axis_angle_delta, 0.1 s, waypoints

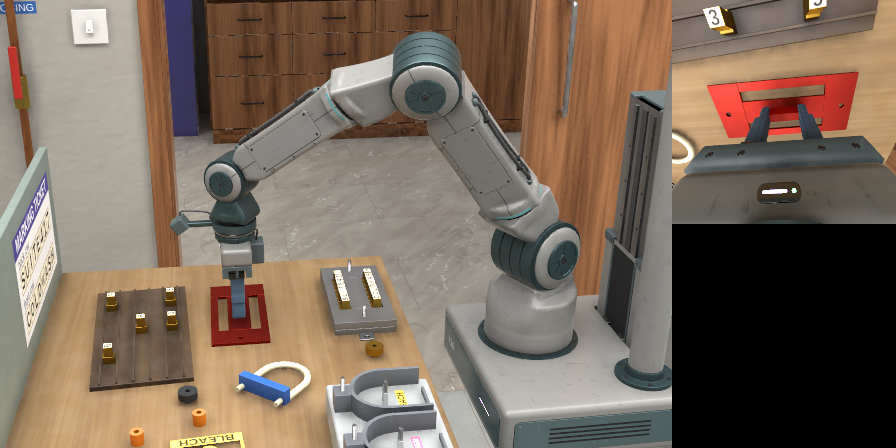R 540 -61 21, 0 -1 -100, -1 -100 1, 39. Base. Camera 578 1313 737, -13 -91 -39, -99 14 0

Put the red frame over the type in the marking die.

position: 0.0 0.0 0.1; rotation: 0.03 0.27 0.96 0.8; gripper: 2.9
